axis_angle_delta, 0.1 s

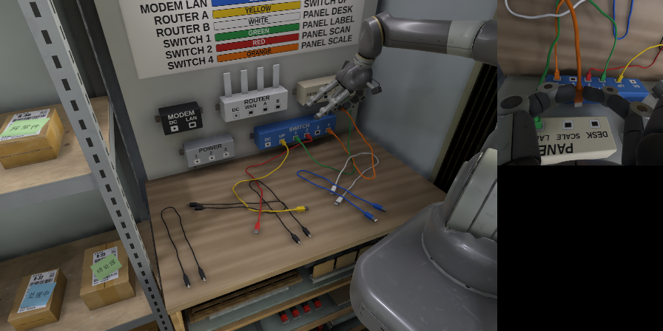R 642 -368 222, 26 9 -96, 13 98 12, 7, tips 0 -18 157, 30 126 156, 0 13 158, -30 126 155. Base. Camera 2 438 711, 68 -44 -59, -56 -82 -4

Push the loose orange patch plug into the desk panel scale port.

position: 3.2 -1.5 -0.2; rotation: -0.24 -0.12 -0.96 2.6; gripper: 0.0; thumb: 0.0 1.9 -1.2; index: 0.0 0.0 0.0; middle: 0.0 -2.8 -1.9; ring: 0.0 0.0 0.0
base: 0.0 0.0 0.0
